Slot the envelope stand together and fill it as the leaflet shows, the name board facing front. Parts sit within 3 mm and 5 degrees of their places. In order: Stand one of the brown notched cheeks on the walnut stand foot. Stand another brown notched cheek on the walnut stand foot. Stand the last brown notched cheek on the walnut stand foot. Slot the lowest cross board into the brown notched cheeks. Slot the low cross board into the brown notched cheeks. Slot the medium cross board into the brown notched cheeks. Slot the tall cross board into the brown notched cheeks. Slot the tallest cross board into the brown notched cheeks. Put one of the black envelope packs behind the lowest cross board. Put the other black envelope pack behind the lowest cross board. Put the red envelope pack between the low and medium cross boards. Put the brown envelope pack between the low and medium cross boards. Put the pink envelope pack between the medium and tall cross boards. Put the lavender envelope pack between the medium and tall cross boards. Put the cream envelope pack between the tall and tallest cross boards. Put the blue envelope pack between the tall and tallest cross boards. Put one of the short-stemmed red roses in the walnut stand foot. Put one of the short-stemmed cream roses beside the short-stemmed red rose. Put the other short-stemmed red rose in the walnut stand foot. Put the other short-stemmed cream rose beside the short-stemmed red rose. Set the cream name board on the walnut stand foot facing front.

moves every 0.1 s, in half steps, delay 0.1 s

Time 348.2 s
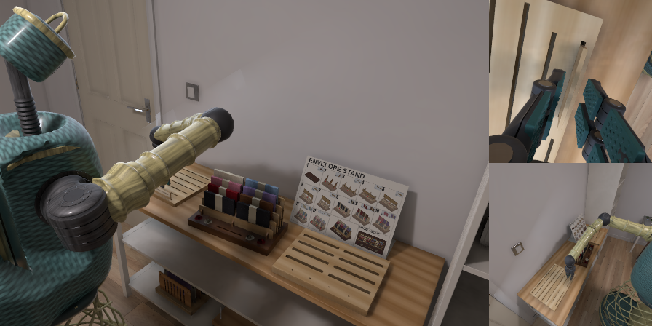C527 R413714624500600499439499421024e480609538

R504540491e504520500
R503544494502500499500e500526504
R503538496e501522502
R499526498e497516504
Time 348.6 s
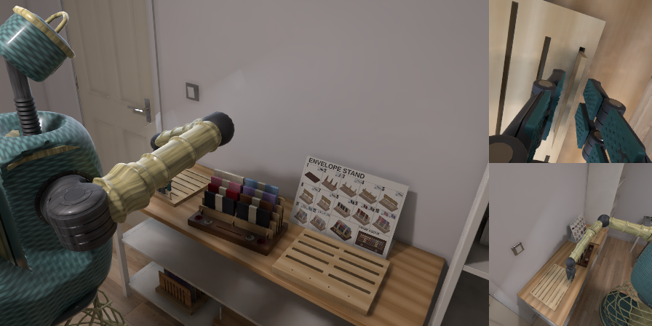C527 R414723623500600499439500421024e480613538

hold
hold
R500500500
R500500500500500500476
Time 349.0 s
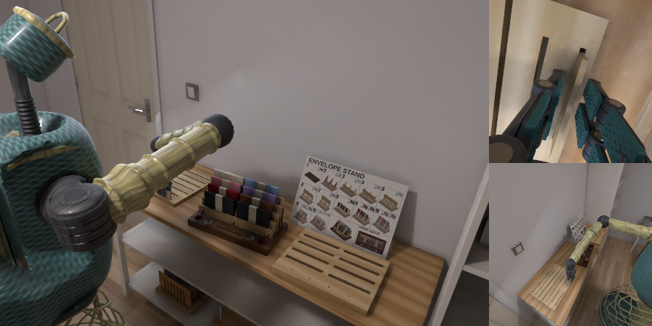C527 R414725623500600500439500421024e480615539

hold
hold
hold
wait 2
R500494500
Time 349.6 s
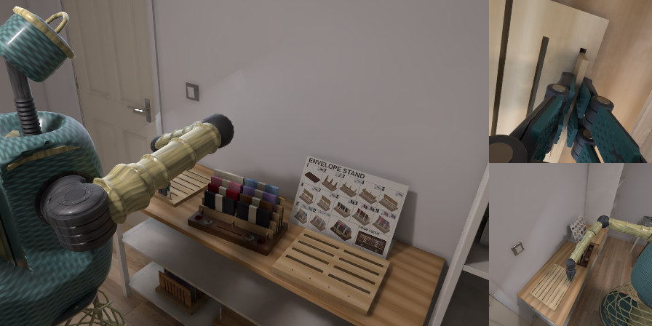C527 R414725623500600500439500421005e480615539

R500484500
R500472500
R500460500
R500458500e507476492
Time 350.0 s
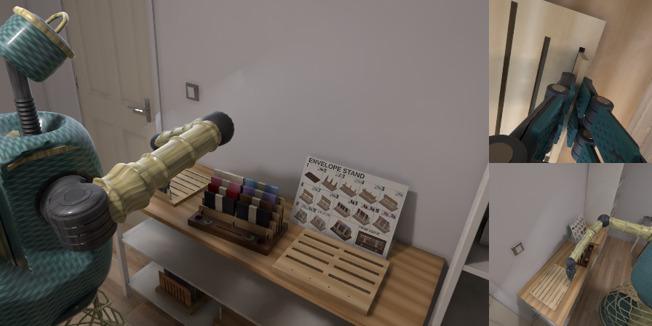C527 R414721623500600500439500421005e480613538

R500466500e506488494
R500480500
hold
hold
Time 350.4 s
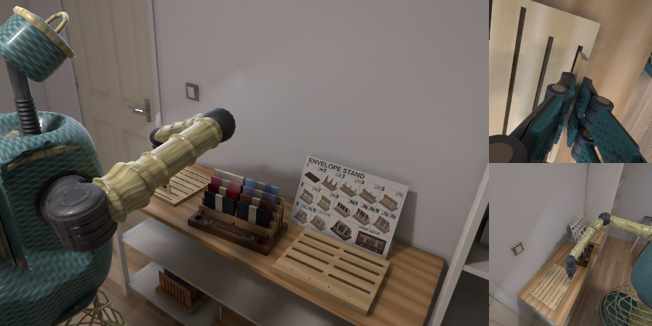C527 R414715623500600500439500421005e481609537

hold
R504484498
R510468492
R529460475500498500500
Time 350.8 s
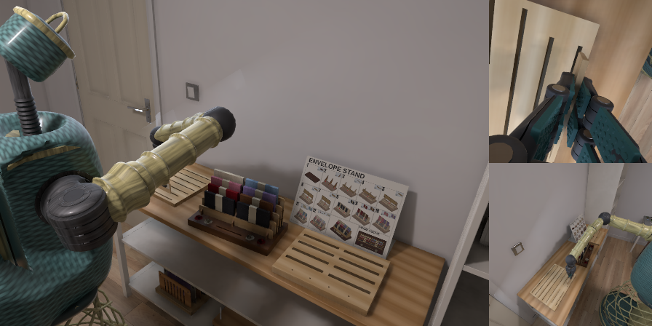C527 R415713623500600500439500421005e482608537

R552460453e555468451
R570466441498496501500e568474440
R576472435498496501500e570472432
R575476434498496501500e568472429
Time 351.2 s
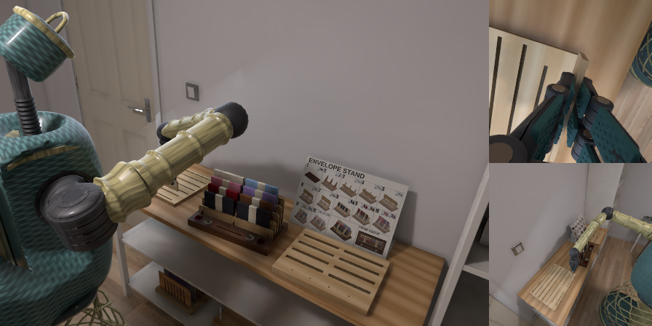C527 R426705612500600500441500420005e492601527

R575474434e566474425
R577476433498496501500e562476423
R579478432e559478420
R580476434500496500500e559480413
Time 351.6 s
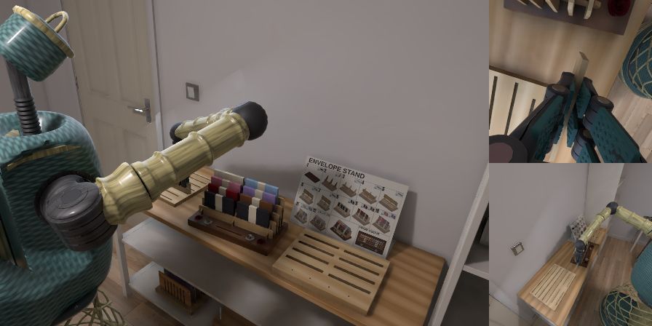C527 R442700598499600500443500418005e506595512

R578474434500496500500e556480410
R577474433498496501500e550482411
R576476435498496501500e545484412
R576476435e541486409
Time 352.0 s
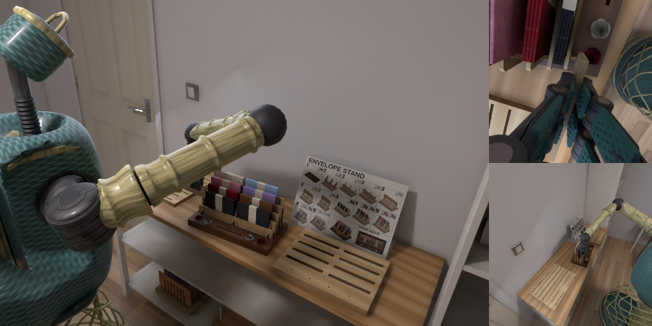C527 R459694584499600501445500417005e518591492

R577476433498498501500e539488405
R577474433500496500500e536490403
R578476434500496500500e531492403
R576478435498496501500e526494406
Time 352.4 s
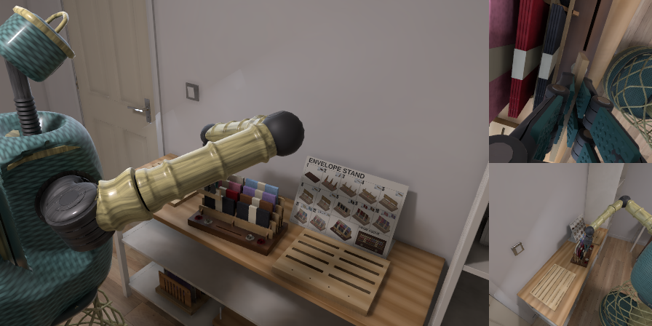C527 R475689569498600501447500415005e526588472

R575480436e523496408
R567498443500498500500e519506421
R554522452500498500500e517518439
R536544469e511526471
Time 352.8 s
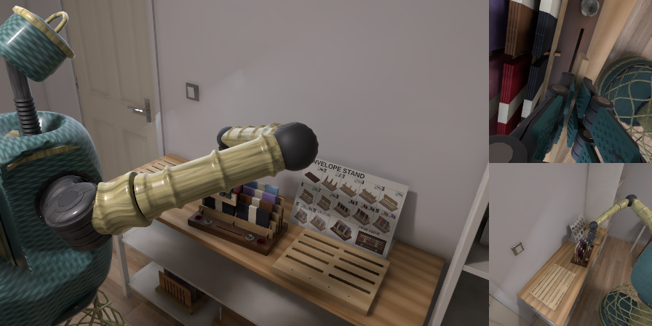C527 R491687556497600501449500414005e531588452

R517560486e509530495
R507568496e508532510
R502568499e508536514
R499566498e506534515
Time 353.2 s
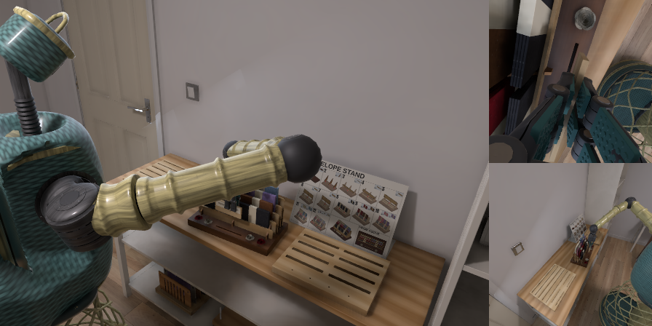C527 R494700553497600501449499414005e534595449

R499562498e504530516
R498546501e502522512
R496528502500498500500e502516508
R498512501
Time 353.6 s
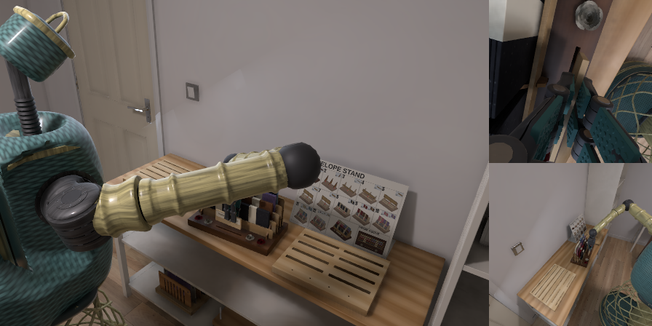C527 R494712553497600501449499414005e535601452

R500502500
hold
hold
R499506503
R499514503502500499500
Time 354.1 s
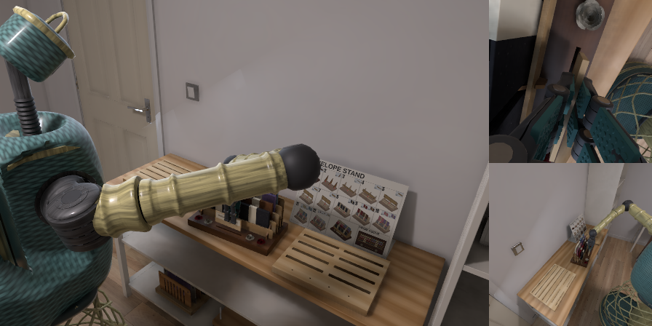C527 R494713553497600501450499414005e535602453

R501518502
R501518502
R501514502
R498512501
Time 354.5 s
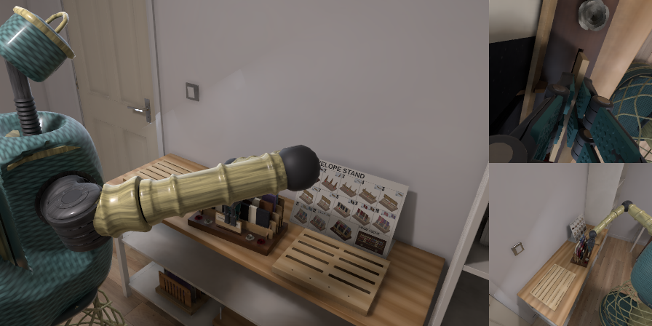C527 R495717553497600501450500414005e535604454

R500508500
R500506500
R502506499
R502506499
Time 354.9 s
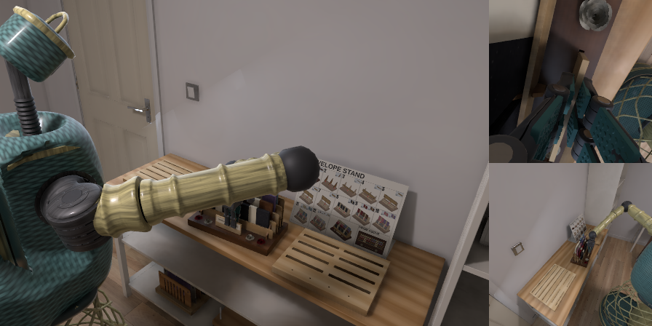C527 R495719553497600501450500414005e535605454

R502506499
R502506499
R500504500
R498502501498500496500
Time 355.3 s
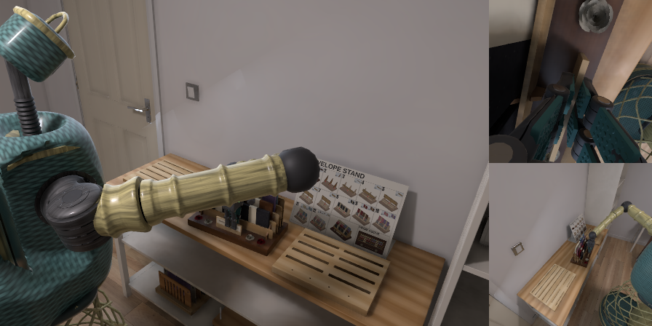C527 R495720553497600502450500414005e535605455

R496502502497500495500e499502510
Re499504507
R498500501499500498500
hold
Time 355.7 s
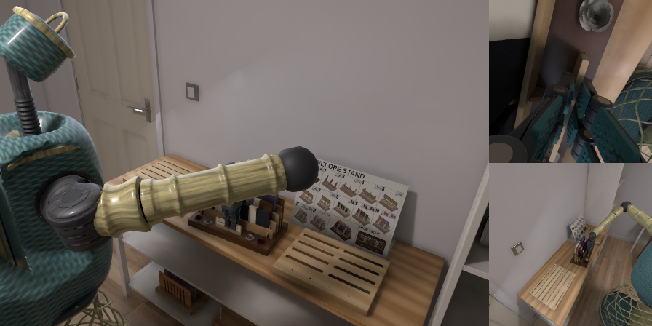C527 R495721553500600500450500414005e535606456

hold
hold
R500508500
R500516500
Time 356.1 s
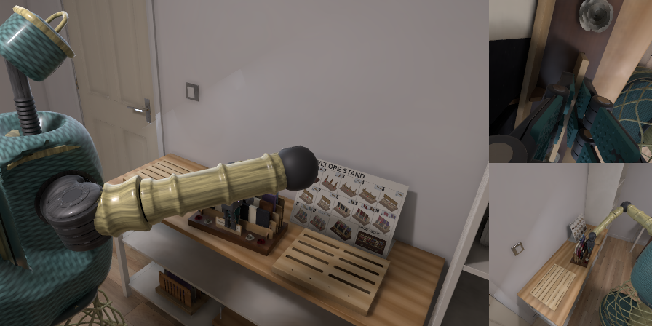C527 R495721553500600500450500414005e535605457

R498520501
R498516501
hold
hold
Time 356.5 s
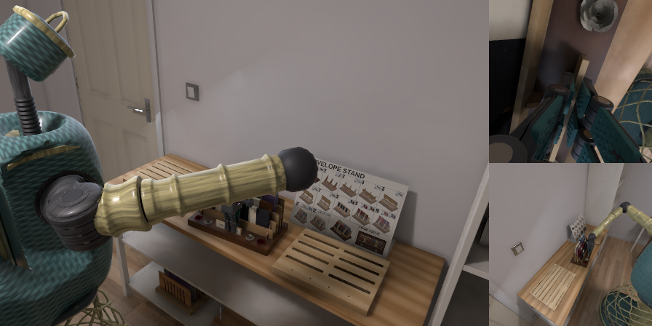C527 R495724553500600500450500414005e535607458

R499504498500500500510
hold
R498502501
hold
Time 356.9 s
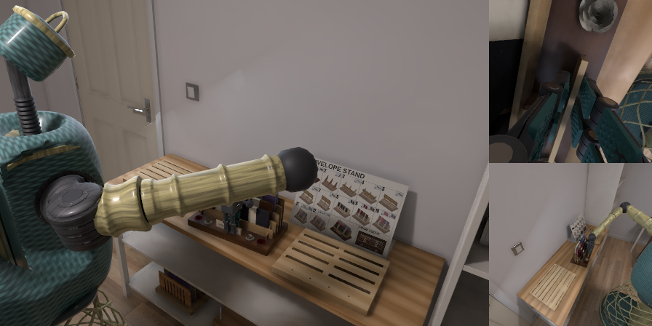C527 R495725553500600500450500414016e535607458

hold
hold
R500484500
R500466500e501486486
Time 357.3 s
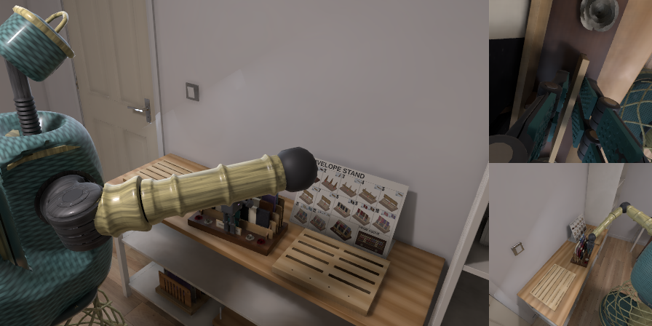C527 R495725553500600500450500414016e535607458

R499444498e500476479
R496430493500500500514e496462477
R490414482e495450466
R480408468500500500528e496448455
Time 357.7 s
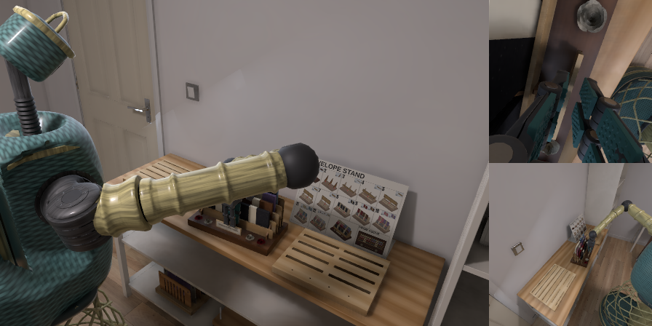C527 R494714553500600500450500414019e534601454

R473408455e495450448
R469414448498500501522e494452444
R468414447e492456443
R469416448497500499517e492458443
